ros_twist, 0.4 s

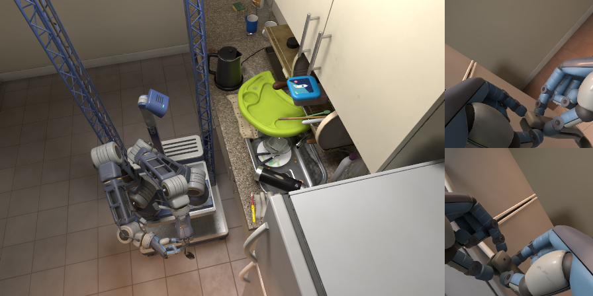R 580 47 1071, -5 100 -7, 99 6 13, 3, tips 13 30 104, 13 53 105, 6 37 53, -9 36 47. L 577 61 1096, 20 0 -98, -98 -6 -20, 13, tips 14 -21 104, 13 -57 105, 6 -36 56, -8 -36 49. Camera 938 139 2238, -53 11 -84, 22 98 -1

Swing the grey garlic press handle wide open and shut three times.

right_twist: {linear: {x: 0.000, y: 0.000, z: 0.000}, angular: {x: 0.00, y: 0.00, z: 0.00}}
right_gripper: {position: 0.000}
right_thumb: {thumb_x: 0.000, thumb_y: 0.000, thumb_z: 0.000}
right_index: {index_x: 0.000, index_y: 0.000, index_z: 0.000}
right_middle: {middle_x: 0.000, middle_y: 0.000, middle_z: 0.000}
right_ring: {ring_x: 0.000, ring_y: 0.000, ring_z: 0.000}
left_twist: {linear: {x: 0.003, y: 0.005, z: -0.013}, angular: {x: -0.01, y: 0.09, z: 0.04}}
left_gripper: {position: 0.014}
left_thumb: {thumb_x: 0.000, thumb_y: 0.000, thumb_z: 0.000}
left_index: {index_x: 0.000, index_y: 0.000, index_z: 0.000}
left_middle: {middle_x: 0.000, middle_y: 0.000, middle_z: 0.007}
left_ring: {ring_x: 0.000, ring_y: 0.004, ring_z: 0.012}
